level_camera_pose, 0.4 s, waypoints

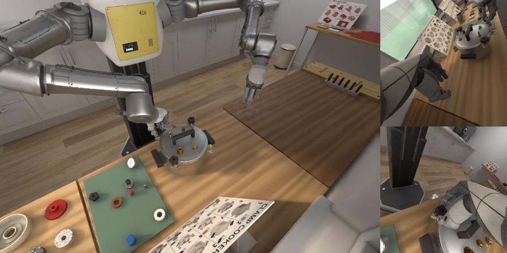R -127 544 515, -1 100 -1, 32 1 95, 25, tips 15 29 134, 26 72 135, 6 70 134, -11 44 69. L 267 472 655, 0 100 0, 30 0 96, 32, tips 15 -27 135, 26 -74 136, 7 -75 136, -11 -43 71. Base. Camera 703, 1 71 71, 100 -2 0
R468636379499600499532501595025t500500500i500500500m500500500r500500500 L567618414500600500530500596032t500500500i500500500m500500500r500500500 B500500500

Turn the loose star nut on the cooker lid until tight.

R468636379499600500581501558010t503527491i498485495m500489495r500500496
